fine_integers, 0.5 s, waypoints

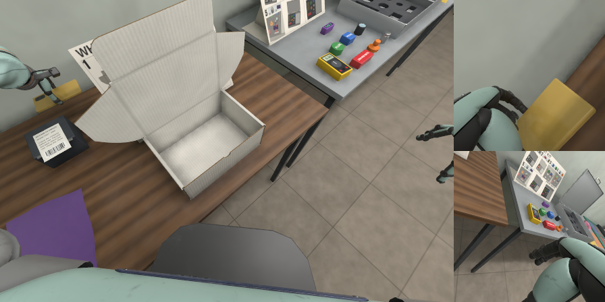R 356 -406 190, 0 0 -100, 100 0 0, 81, tips 13 -10 103, 18 89 104, 3 90 105. L 528 601 108, 1 1 -100, -75 -66 -2, 42, tips 13 -3 101, 12 -79 100, 5 -38 52. Base. Head 6 54. Camera 130 8 566, 47 6 -88, 10 -100 -1
35552,-40591,18986,-22184,-22210,37,8060,1260,-1033,10330,1784,8897,10429,338,8961,10529,52793,60078,10795,-28466,12962,-102,4248,1271,-313,10111,1249,-7858,10018,508,-3785,5246,0,0,0,982,9487

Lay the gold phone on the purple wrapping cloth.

35469,-40634,19006,-22190,-22216,13,8060,1258,-1031,10331,1784,8896,10429,337,8960,10529,44918,61009,11470,-28665,12811,24,2840,1138,-905,10013,1295,-6794,10036,508,-3787,5237,-6,-6,-5,990,9485
